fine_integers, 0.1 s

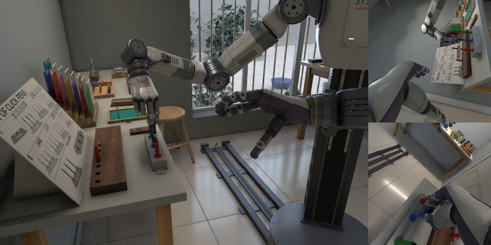R 384 -604 128, 0 0 -100, 74 67 0, 4, tips 16 36 124, 24 55 125, 6 55 126, -10 40 61, -21 40 55. L 563 -299 208, 48 -71 -52, 51 71 -49, 96, tips 15 12 123, 21 -106 124, 4 -106 125, -13 -107 122, -28 -104 102. Base. Camera 1085 -207 453, -85 -35 -39, -36 93 -4
38414,-60425,12825,-12689,-28728,-45,395,1590,3592,12448,2380,5454,12544,626,5520,12569,-980,4002,6107,-2110,4018,5503,56326,-29869,20813,4137,22229,-9057,9600,1509,1199,12309,2108,-10567,12423,400,-10621,12530,-1252,-10690,12154,-2813,-10439,10221,0,0,0

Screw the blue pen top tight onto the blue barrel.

38391,-60329,12725,-19158,-24895,-48,0,1590,4592,12148,2280,4954,12445,626,4920,12369,-980,4002,5807,-2110,4018,5303,56335,-29851,20812,4129,22228,-9053,9600,1509,1199,12309,2107,-10565,12423,400,-10620,12530,-1252,-10689,12154,-2813,-10438,10221,7,5,-1
